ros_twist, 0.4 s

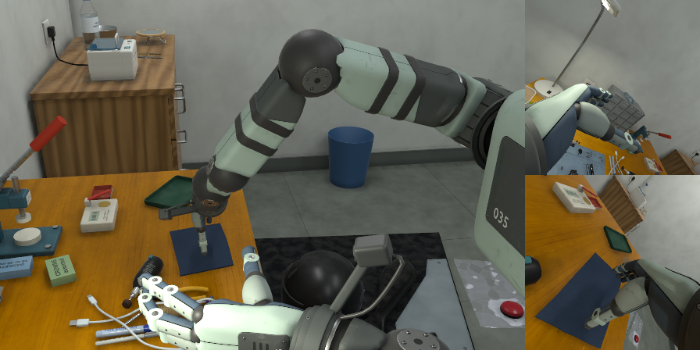R 514 -413 45, 2 -9 -100, 7 -99 9, 81, tips 13 -11 103, 18 88 104, 3 88 105, -11 88 102. L 523 111 334, 32 -95 3, -95 -32 4, 81, tips 13 10 103, 18 -89 104, 3 -89 105, -11 -90 102. Camera 527 520 628, -13 -89 -44, -99 14 0

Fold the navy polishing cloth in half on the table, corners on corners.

right_twist: {linear: {x: 0.000, y: -0.009, z: -0.007}, angular: {x: 0.02, y: 0.00, z: 0.02}}
right_gripper: {position: 0.062}
right_thumb: {thumb_x: 0.000, thumb_y: 0.032, thumb_z: 0.003}
right_index: {index_x: -0.001, index_y: -0.040, index_z: 0.003}
right_middle: {middle_x: 0.000, middle_y: -0.042, middle_z: 0.000}
right_ring: {ring_x: 0.000, ring_y: -0.040, ring_z: 0.000}
left_twist: {linear: {x: 0.000, y: 0.000, z: 0.000}, angular: {x: 0.00, y: 0.00, z: 0.00}}
left_gripper: {position: 0.081}
left_thumb: {thumb_x: 0.000, thumb_y: 0.000, thumb_z: 0.000}
left_index: {index_x: 0.000, index_y: 0.000, index_z: 0.000}
left_middle: {middle_x: 0.000, middle_y: 0.000, middle_z: 0.000}
left_ring: {ring_x: 0.000, ring_y: 0.000, ring_z: 0.000}
